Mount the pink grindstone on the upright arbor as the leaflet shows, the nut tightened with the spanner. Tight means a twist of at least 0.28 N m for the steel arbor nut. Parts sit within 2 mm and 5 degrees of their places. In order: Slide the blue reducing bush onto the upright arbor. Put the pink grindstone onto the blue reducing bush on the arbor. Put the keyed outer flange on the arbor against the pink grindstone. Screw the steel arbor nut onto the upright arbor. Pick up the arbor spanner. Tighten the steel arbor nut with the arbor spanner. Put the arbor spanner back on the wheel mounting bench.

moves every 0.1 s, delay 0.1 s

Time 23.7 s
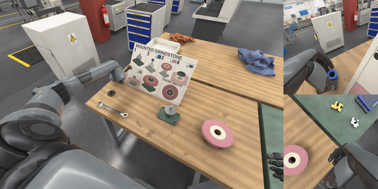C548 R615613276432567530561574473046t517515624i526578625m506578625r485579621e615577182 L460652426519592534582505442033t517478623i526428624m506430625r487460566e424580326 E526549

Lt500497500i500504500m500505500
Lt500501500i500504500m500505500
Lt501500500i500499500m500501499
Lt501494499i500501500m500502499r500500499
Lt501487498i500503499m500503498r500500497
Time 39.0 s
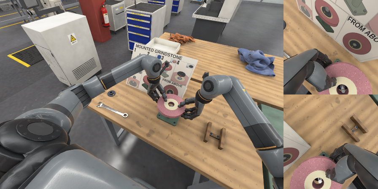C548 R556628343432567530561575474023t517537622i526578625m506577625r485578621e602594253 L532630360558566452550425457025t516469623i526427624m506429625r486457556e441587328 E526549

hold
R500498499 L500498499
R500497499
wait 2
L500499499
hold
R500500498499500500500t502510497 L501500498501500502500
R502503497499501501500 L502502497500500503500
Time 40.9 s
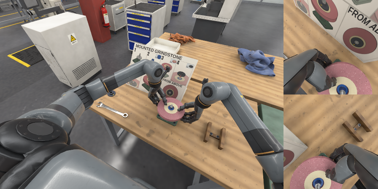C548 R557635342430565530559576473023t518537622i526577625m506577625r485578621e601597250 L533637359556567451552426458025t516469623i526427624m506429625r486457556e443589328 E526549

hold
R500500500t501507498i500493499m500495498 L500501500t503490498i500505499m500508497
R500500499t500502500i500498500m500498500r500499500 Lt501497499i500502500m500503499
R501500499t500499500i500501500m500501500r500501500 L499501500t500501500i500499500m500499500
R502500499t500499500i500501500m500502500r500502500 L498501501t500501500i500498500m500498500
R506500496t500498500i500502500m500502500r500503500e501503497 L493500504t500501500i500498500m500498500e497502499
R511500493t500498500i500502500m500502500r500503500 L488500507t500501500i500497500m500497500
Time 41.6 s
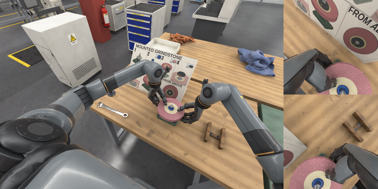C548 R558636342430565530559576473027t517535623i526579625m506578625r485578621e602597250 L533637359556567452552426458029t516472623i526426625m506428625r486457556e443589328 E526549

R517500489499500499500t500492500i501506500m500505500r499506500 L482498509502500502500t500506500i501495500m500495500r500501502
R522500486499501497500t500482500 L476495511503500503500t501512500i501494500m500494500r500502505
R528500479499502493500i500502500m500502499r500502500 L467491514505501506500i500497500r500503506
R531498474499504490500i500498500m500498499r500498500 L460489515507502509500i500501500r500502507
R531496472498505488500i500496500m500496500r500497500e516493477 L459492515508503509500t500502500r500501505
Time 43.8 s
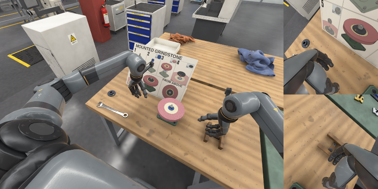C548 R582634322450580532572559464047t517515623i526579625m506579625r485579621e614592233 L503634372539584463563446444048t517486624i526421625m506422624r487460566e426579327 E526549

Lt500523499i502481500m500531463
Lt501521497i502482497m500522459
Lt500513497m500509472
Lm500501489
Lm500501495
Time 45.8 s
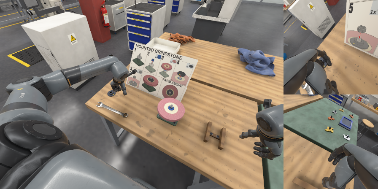C548 R621626296493596527582521447047t517515623i526579625m506579625r485579621e626571211 L467646390514598484567479428024t518482609i526426610m506456573r487460565e413572321 E526549

R527482458496505489500 L465508517509502507500r500500502
R522481455496505489500e498466468 L472508514507502506500
R519481454496504489500 L481506510506501504500t500501500
R515481455495504490500 L489505505504501503500
R511482457495504491500 L495502502
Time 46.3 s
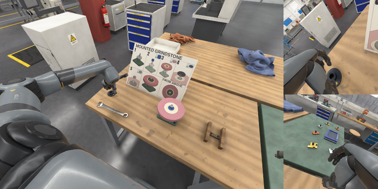C548 R637616271517597519579498438047t517515623i526579625m506579625r485579621e624546193 L449650399501600499565499424026t517483608i527424609m506456575r487460567e409570318 E526549

R508485463496503492500
R504490474498502495500
R502495484499502497500
R501498492
hold
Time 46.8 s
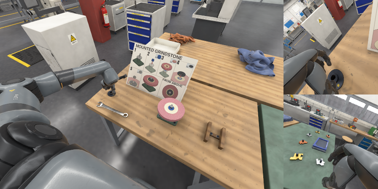C548 R640610256528595514575487435047t517515623i526579625m506579625r485579621e619528189 L448650399500600500565500424026t517483608i527424609m506456575r487460567e409570318 E526549

R501500500
hold
L500501499
L499502496
L498505494
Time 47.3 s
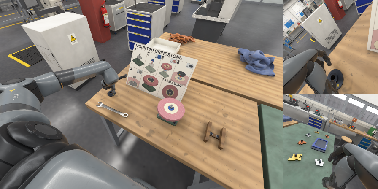C548 R640610256528595514575487435047t517515623i526579625m506579625r485579621e618527189 L448650399500600500565500424026t517483608i527424609m506456575r487460567e409570318 E526549

L497509495
L498512496500499500500
L499512498
L500508500
L500504500
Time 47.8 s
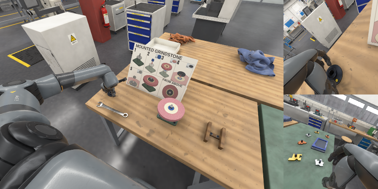C548 R640610256528595514575487435047t517515623i526579625m506579625r485579621e618527189 L447656397500600500565500424026t517483608i527424609m506456575r487460567e409572318 E526549

hold
hold
Lt500495500i500504500
Li500505500
hold
Lt500497500i500505500
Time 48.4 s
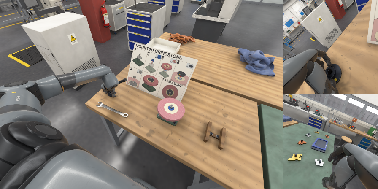C548 R640610256528595514575487435047t517515623i526579625m506579625r485579621e618527189 L447656397500600500565500424022t517480608i526427609m506456575r487460567e409572318 E526549

Li500505500
Li500505500
Lt500498500i500499500
Lt500497500
Lt500500499i500501500
Lt500498499i499506499m500500498r500500498
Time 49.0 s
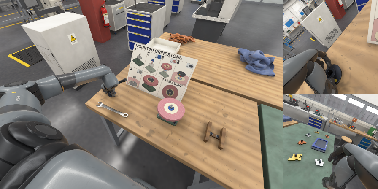C548 R640610256528595514575487435047t517515623i526579625m506579625r485579621e618527189 L447656397500600500565500424016t517476608i526431609m506456575r487460567e409572318 E526549

Lt500496498i499509497m500500497r500500497
Li499506498r500500497
L500497500t501495499i500505498m500500497r500500497
L501491500t501494499m500500497r500500497
L506486498501503500500i499506498m500500497r500500497
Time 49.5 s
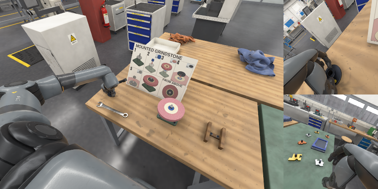C548 R640610256528595513575487435047t517515623i526579625m506579625r485579621e618527189 L447656397500600500565500424013t517475607i526435609m506456571r487460563e409572318 E526549

L516485492501507500500m500500497r500500497
L527484486500512500500m500500497r500500497
L536481482500516500500t501494498i499507497m500500497
L541479480500518500500t501493497i499508496m500500497r500499498
L543478479500519500500m500500497
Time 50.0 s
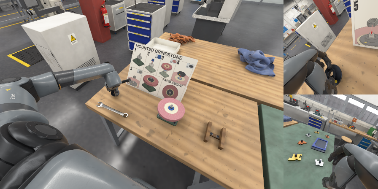C548 R640610256528595513575487435047t517515623i526579625m506579625r485579621e618527189 L461647391500600500549501413013t517475608i526435609m506456567r487460559e407567318 E526549

L543478480500519500500t502493497m500499498r500499499
L543478479500519500500m500499498r500499499
L543479479500519499500
L543479479499520499500e506502505
L544480479499520500500
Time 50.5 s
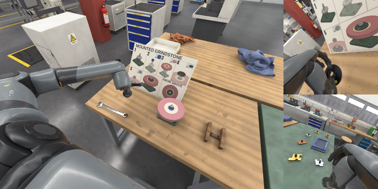C548 R640610256528595513575487435047t517515623i526579625m506579625r485579621e618527189 L484636379500600500515501401013t517474608i526435609m506455563r487458557e409565320 E526549

L544481479500519500500
L545482479501519499500
L545483479500519499500
L546485478500519500500
L546487477500519500500
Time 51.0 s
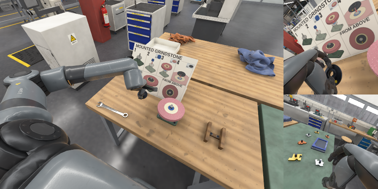C548 R640610256528595513575487435047t517515623i526579625m506579625r485579621e618527189 L506627369500600500483500402013t517474608i526435609m506455563r487458557e415567324 E526549

L546490478500519500500
L546493478500519500500
L545497478500519499500e529513510
L542502480500518499500e526515507
L535505483500515499500
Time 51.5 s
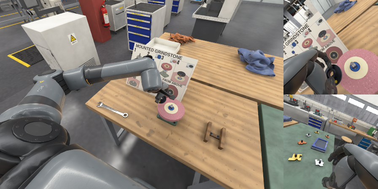C548 R640610256528595513575487435047t517515623i526579625m506579625r485579621e618527189 L533623356500600500446500416013t517475608i526435609m506455563r487458557e432574332 E526549

L525506488500510499500
L515505492500506499500
L506502497500503500500
hold
L499499500
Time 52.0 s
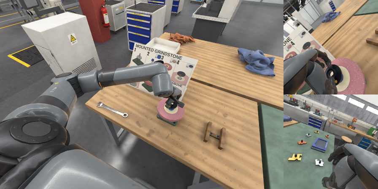C548 R640610256528595513575487435047t517515623i526579625m506579625r485579621e618527189 L543626351500600500435500424013t517475608i526435609m506455563r487458557e438577333 E526549

hold
hold
hold
L501500500497498501500
L501501500494497503500
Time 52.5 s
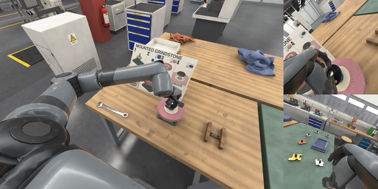C548 R640610256528595514575487435047t517515623i526579625m506579625r485579621e618527189 L543626351499600498436498423013t517475608i526435609m506455563r487458557e438577333 E526549

L502502501492496505500
L502504500491496506500
L502505500493496504500
L501505500497498502500
L500505500
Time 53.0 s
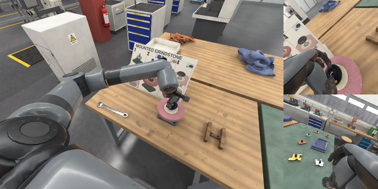C548 R640610256528595513575487435047t517515623i526579625m506579625r485579621e618527189 L543628351493599485442484420013t517475608i526435609m506455563r487458557e443577334 E526549

L499505500
L499506500
L500505500
L500505500
L500505499
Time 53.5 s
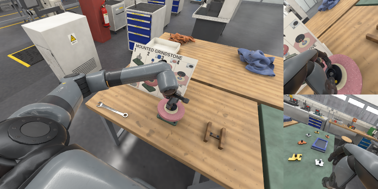C548 R640610256528595513575487435047t517515623i526579625m506579625r485579621e618527189 L543631351492599486441484421013t517475608i526435609m506455563r487458557e444578334 E526549

L500505499
L500505500
L500505500
L500503500
hold
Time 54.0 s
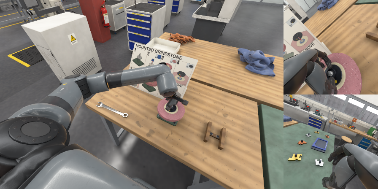C548 R640610256528595513575487435047t517515623i526579625m506579625r485579621e618527189 L543634351492599486441484421013t517474608i526435609m506455563r487458557e444579334 E526549

hold
Lt501496498i499505498
Lt500499500i500501500
L500499500t500501500i500499500
L500498500t500502500i500498500
L500493500t500503500i500498500
L498487500500499499500t500503500i500497500
L493483504502496497500t500507501i501492500m500501505r500501504
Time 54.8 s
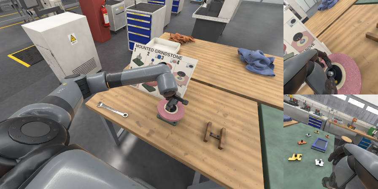C548 R640610256528595513575487435047t517515623i526579625m506579625r485579621e618527189 L543632351493599486442484420016t517477608i526432609m506455563r487458557e443578334 E526549

L486481508505492495500i501492499m500502507r500502506
L480480511508488493500t501505500m500501509r500502506e475495494
L478481515509487492500i500498500r500501505
L480483521510487492500m500499504r500500504
L483484528510487492500m500499502
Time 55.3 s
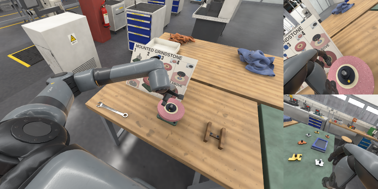C548 R640610256528595514575487435047t517515623i526579625m506579625r485579621e618527189 L536623357504600496454498411027t517483608i527424609m506457572r487460564e434575332 E526549

L482484532510487493500
L478484531511486494500m500500501
L468483520511486495500
L458482507511488495500
L456484498510490496500
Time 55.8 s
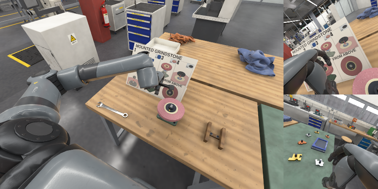C548 R640610256528595513575487435047t517515623i526579625m506579625r485579621e618527189 L524614372515597518478521405027t518484608i527424609m506456575r487460566e422570328 E526549

L460489493508491497500
L471494493505493498500
L482497496503496499500
L491500498501498500500
hold
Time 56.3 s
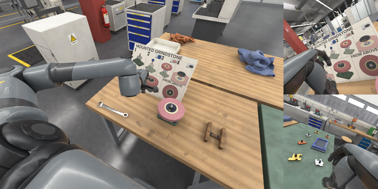C548 R640610256528595514575487435047t517515623i526579625m506579625r485579621e618527189 L506608370517593534493535407027t518484608i527424609m506456575r487460566e408560320 E526549

hold
L500500500
L501500501
L505502502499499501500
L511505504
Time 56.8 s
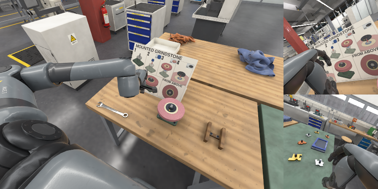C548 R640610256528595514575487435047t517515623i526579625m506579625r485579621e618527189 L506608370516593534494535406027t518484608i527424609m506456575r487460566e408560320 E526549

L521509507497499501500
L528513508495498502500
L537516504494497503500
L541517497493496504500e548532518
L536515481491496504500e545519516
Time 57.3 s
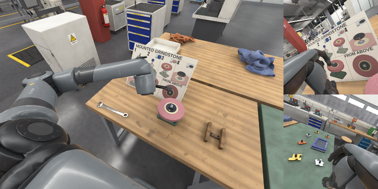C548 R640610256528595513575487435047t517515623i526579625m506579625r485579621e618527189 L522616372510596525498525403027t518484608i527424609m506456575r487460566e427575329 E526549

L528513467490495504500e539499517
L524511463490495504500e539487518
L524512465489495504500e540485517
L525513472490495504500e540488513
L525513481492496503500e538489509
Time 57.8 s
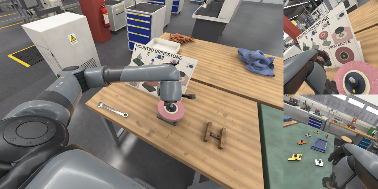C548 R640610256528595513575487435047t517515623i526579625m506579625r485579621e618527189 L536623354502600507506507400027t518484608i527424609m506456575r487460566e449571338 E526549

L520510489494498502500e528492505
L512507493495499501500e518496502
L505504496
hold
L500500500500500500500
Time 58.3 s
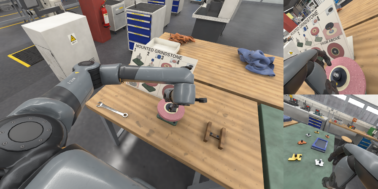C548 R640610256528595514575487435047t517515623i526579625m506579625r485579621e618527189 L542626350500600500509500400027t518484608i527424609m506456575r487460566e457569339 E526549

hold
hold
L500504500
L500508500
L500511500
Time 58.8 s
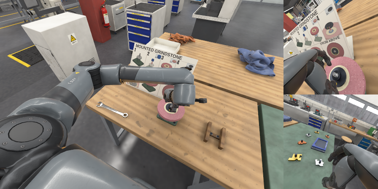C548 R640610256528595514575487435047t517515623i526579625m506579625r485579621e618527189 L542628350500600500509500400027t518484608i527424609m506456575r487460566e457569339 E526549

L499513500
L499513500
L500510500
L500505500
L500502500
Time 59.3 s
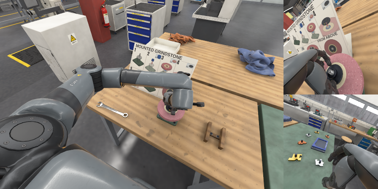C548 R640610256528595513575487435047t517515623i526579625m506579625r485579621e618527189 L542634350499600500509500400027t518484608i527424609m506456575r487460566e458571338 E526549

hold
L500500500500499500500t500494500i500505500
hold
Li500505500
Li500505500
Li500505500
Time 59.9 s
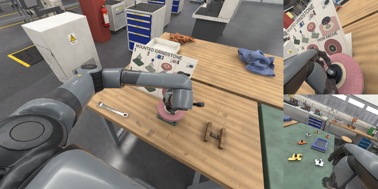C548 R640610256528595513575487435047t517515623i526579625m506579625r485579621e618527189 L542634351500600500510500400019t518479608i526429609m506456575r487460566e458572338 E526549

Lt500498500i500505500
Lt500497500i500500499
Lt500496499i500499499
Lt499496499
hold
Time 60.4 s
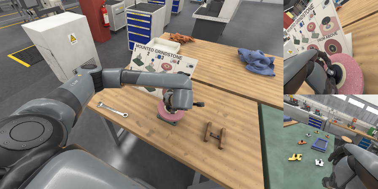C548 R640610256528595513575487435047t517515623i526579625m506579625r485579621e618527189 L542634351500600500510500400014t518475608i526431609m506456575r487460566e458572338 E526549

Lt500501500i500502500
Lt501498499i500505498m500500498r500500498
Lt501495498i499508497m500500497r500500497
Lt501494498m500500497
L500499499t500496499i499504499m500500497r500500497
L500498499500498500500m500500497r500500497e502496501
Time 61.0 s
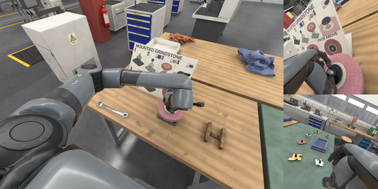C548 R640610256528595513575487435047t517515623i526579625m506579625r485579621e618527189 L542634351500600500510500400012t517473607i526433608m506456572r487460564e458572338 E526549

L500498499500496500500m500500497e504494502
L499499500500494500500t501496499i500506499m500500497r500499498e507494502
L499500500500494500500t501495498i499506498m500500497r500499498
L500501499t501494498i499507498m500500497r500499498
L500502499t501493498i499507497r500499498
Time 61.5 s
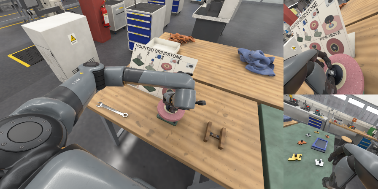C548 R640610256528595513575487435047t517515623i526579625m506579625r485579621e618527189 L542633351500600500518500402012t517473607i526434609m506456567r487459560e460570339 E526549

Li499508497m500499498r500499498
Lm500499498r500499498
hold
hold
L499501499500497500500e503496501
L499501499500495500500e506495501
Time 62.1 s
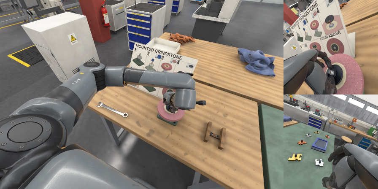C548 R640610256528595514575487435047t517515623i526579625m506579625r485579621e618527189 L543633351500600500519500402012t517473607i526434609m506455564r486458557e461570339 E526549

L499501499500496500500e505495501
L499502500e504495501
Le502495501
hold
hold
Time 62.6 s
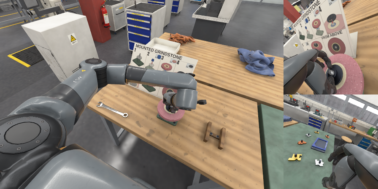C548 R640610256528595514575487435047t517515623i526579625m506579625r485579621e618527189 L543633351500600500523500403012t516473607i526434609m506455564r486458557e463567339 E526549

hold
Lt501496499i499504499
L499501500t500500499i500501500
Lt500501500i500499500
L499499500t500502500i500498500
L499494499t500503501i500497500
L498487501t500504500i500497500
L490480505503501499500t501509501i501492500m500501504r500501504
L480475511507501497500m500500506r500502506
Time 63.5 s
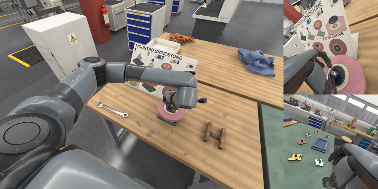C548 R640610256528595514575487435047t517515623i526579625m506579625r485579621e618527189 L540628351501600502522502403020t516478608i526429609m506455565r487458558e460564340 E526549

L471472517510502495500t501505500m500500506r500502507
L467472521511502494500m500500506r500501505
L470476528511502493500m500501505r500500504
L475480531511502494500
L472484519509502495500m500500502
